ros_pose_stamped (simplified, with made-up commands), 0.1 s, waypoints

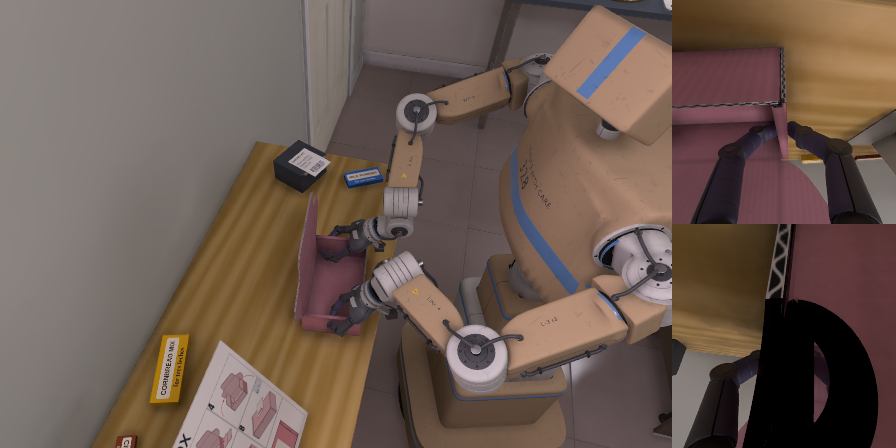R 527 -121 23, 76 -16 -63, 15 99 -7, 9, tips 0 -14 145, 0 12 143. L 519 112 57, 54 -9 -83, 17 99 0, 2, tips 0 9 145, 0 -10 145. Base. Camera 546 668 1067, -4 -64 -77, -100 5 1
right_pose: {position: {x: 0.5270, y: -0.1211, z: 0.0233}, orientation: {x: 0.054, y: 0.902, z: -0.063, w: 0.424}}
right_gripper: {position: 0.0092}
right_thumb: {thumb_x: 0.0000, thumb_y: -0.0137, thumb_z: 0.1447}
right_index: {index_x: 0.0000, index_y: 0.0121, index_z: 0.1432}
left_pose: {position: {x: 0.5192, y: 0.1124, z: 0.0573}, orientation: {x: 0.080, y: 0.954, z: -0.025, w: 0.287}}
left_gripper: {position: 0.0023}
left_thumb: {thumb_x: 0.0000, thumb_y: 0.0089, thumb_z: 0.1448}
left_index: {index_x: 0.0000, index_y: -0.0100, index_z: 0.1446}
base: {forward: 0.0000, left: 0.0000, turn_left: 0.000}

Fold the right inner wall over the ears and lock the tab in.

right_pose: {position: {x: 0.5262, y: -0.1206, z: 0.0309}, orientation: {x: 0.058, y: 0.899, z: -0.066, w: 0.430}}
right_gripper: {position: 0.0086}
right_thumb: {thumb_x: 0.0000, thumb_y: -0.0124, thumb_z: 0.1443}
right_index: {index_x: 0.0000, index_y: 0.0119, index_z: 0.1432}
left_pose: {position: {x: 0.5182, y: 0.1123, z: 0.0523}, orientation: {x: 0.081, y: 0.955, z: -0.028, w: 0.284}}
left_gripper: {position: 0.0000}
left_thumb: {thumb_x: 0.0000, thumb_y: -0.0190, thumb_z: 0.1280}
left_index: {index_x: 0.0000, index_y: 0.0331, index_z: 0.1106}
base: {forward: 0.0002, left: 0.0000, turn_left: 0.000}
